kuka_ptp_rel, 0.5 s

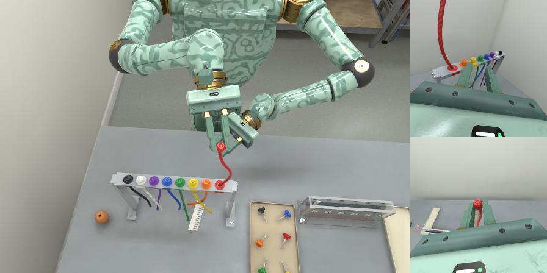R joints 94 10 -61 83 69 -97 -102, 630 7 589, 83 21 -51, 25 -97 1, 18. L joints 84 38 -105 113 -15 -40 -63, 531 5 374, 71 -69 -14, -70 -72 0, 30. Torso joints 443. Base. Camera 919 -1 1109, -51 -4 -86, -8 100 0

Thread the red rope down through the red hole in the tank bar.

R: PTP_REL {A1 -2.38, A2 6.60, A3 1.37, A4 3.10, A5 0.42, A6 3.03, A7 -4.50}
R: GRIP(0.3)
